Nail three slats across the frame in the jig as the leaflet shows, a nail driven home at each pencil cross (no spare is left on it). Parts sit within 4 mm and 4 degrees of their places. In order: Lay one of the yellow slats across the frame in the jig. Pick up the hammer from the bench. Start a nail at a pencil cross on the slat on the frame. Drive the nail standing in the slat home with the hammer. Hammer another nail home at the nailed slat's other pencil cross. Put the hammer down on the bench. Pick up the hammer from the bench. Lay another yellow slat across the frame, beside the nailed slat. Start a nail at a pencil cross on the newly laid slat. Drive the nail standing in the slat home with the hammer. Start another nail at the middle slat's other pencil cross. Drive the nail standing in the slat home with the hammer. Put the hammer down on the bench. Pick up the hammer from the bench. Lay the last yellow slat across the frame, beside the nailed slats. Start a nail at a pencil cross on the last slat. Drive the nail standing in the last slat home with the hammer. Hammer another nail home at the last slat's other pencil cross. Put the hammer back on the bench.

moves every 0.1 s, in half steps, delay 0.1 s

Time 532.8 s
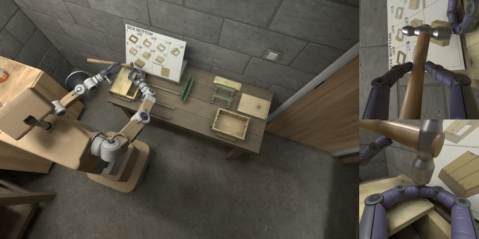C572 R406825453444503583583500556000t500494630i500506631e434789345 L389807451579498561497600508015t500516645i500484646e291810370

L514316493504500458500
L503430495
hold
L496496501501500496500
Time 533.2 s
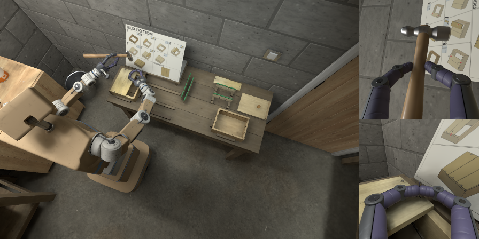C572 R406825453444502583583500556000t500494630i500506631e434789345 L391779450577479561519598510015t500516645i500484646e296808371

hold
hold
R497496495 L499496496498500500500
R497498495 L497498497496500499500
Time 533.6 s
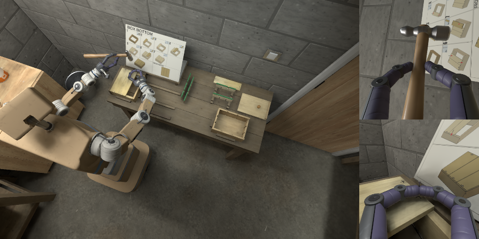C572 R406825453444503583583500556000t500494630i500506631e434789345 L391779451577479561520598510015t500516645i500484646e296808371

hold
hold
hold
L490630500499500533500
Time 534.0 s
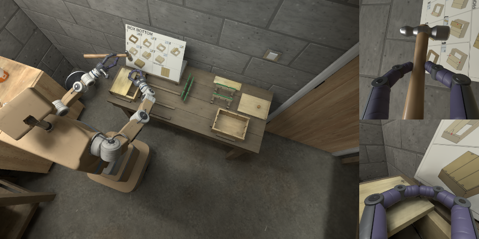C572 R406825453444502583583500556000t500494630i500506631e433788346 L390779451577480561520598508015t500516645i500484646e296809371

L481722502498500555500
L490550498499500512500
L511326496501500459500e529486515
L514322493502500457500
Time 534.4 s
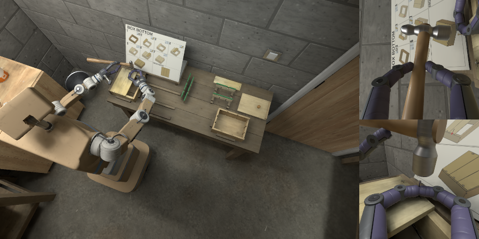C572 R406825454444503583583500556000t500494630i500506630e433788346 L389795451579490561506600508016t500517646i500484647e291810370

L503426495
hold
R497496495
L498496498
